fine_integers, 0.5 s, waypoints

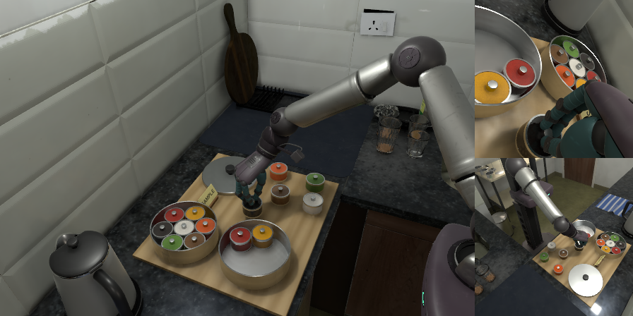R 605 -114 90, 0 0 -100, 58 82 0, 4, tips 15 36 125, 25 55 126, 6 55 125, -10 40 61, -21 39 55. Base. Camera 267 593 834, 37 -70 -61, -90 -44 -5
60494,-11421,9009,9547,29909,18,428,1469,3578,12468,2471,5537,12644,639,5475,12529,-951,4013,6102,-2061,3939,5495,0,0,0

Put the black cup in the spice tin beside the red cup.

59571,-2609,14584,9536,29919,9,0,1664,4745,12120,2269,4726,12335,555,4972,12228,-950,4060,5777,-2090,4032,5211,-24,-2,2
